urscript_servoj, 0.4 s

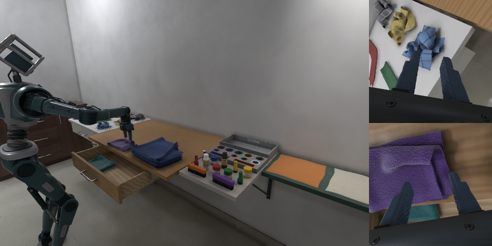R joints 66 59 -75 85 -96 74 24, 514 -349 908, 11 14 -98, 0 -99 -14, 50. L joints 105 81 -129 138 16 -44 -167, 443 261 1003, 79 -19 -58, -61 -29 -74, 29. Torso joints 443. Base. Camera -189 -1526 1403, 71 64 -29, 66 -75 -1
servoj([1.1579, 1.0335, -1.3135, 1.4825, -1.6823, 1.2921, 0.4215]) # right
rq_move(139) # right
servoj([1.8252, 1.4129, -2.2481, 2.4042, 0.2828, -0.7646, -2.9084]) # left
rq_move(189) # left
set_torso([0.443])
set_base([0.000, 0.000, 0.0000])

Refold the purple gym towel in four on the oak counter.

servoj([1.0896, 1.0276, -1.3003, 1.4020, -1.6046, 1.2278, 0.3233]) # right
servoj([1.8248, 1.4129, -2.2482, 2.4033, 0.2829, -0.7637, -2.9085]) # left
